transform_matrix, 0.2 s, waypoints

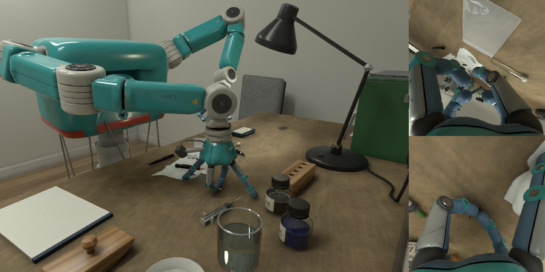R 586 -59 2, -1 0 -100, -22 97 0, 1, tips 0 -7 111, 91 0 113, 0 8 111, -91 0 113. L 359 191 65, 20 -64 -74, -22 71 -67, 6, tips 0 0 123, 20 0 91, 0 -19 91, -19 0 91. Camera 930 -500 315, -63 72 -31, 75 66 -1
right matrix: -0.974 -0.225 -0.009 0.586 -0.225 0.974 0.000 -0.059 0.009 0.002 -1.000 0.002; gripper: 0.001; thumb: 0.000 -0.007 0.111; index: 0.091 0.000 0.113; middle: 0.000 0.008 0.111; ring: -0.091 0.000 0.113
left matrix: -0.954 -0.220 0.204 0.359 -0.300 0.711 -0.636 0.191 -0.005 -0.668 -0.744 0.065; gripper: 0.006; thumb: 0.000 0.000 0.123; index: 0.020 0.000 0.091; middle: 0.000 -0.019 0.091; ring: -0.019 0.000 0.091

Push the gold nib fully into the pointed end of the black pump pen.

right matrix: -0.974 -0.225 -0.009 0.586 -0.225 0.974 0.000 -0.059 0.009 0.002 -1.000 0.011; gripper: 0.000; thumb: 0.000 -0.004 0.109; index: 0.087 0.000 0.116; middle: 0.000 0.002 0.107; ring: -0.086 0.000 0.116
left matrix: -0.954 -0.220 0.205 0.359 -0.300 0.711 -0.636 0.191 -0.006 -0.668 -0.744 0.065; thumb: 0.000 0.001 0.124; middle: 0.000 -0.020 0.091; ring: -0.020 0.000 0.091
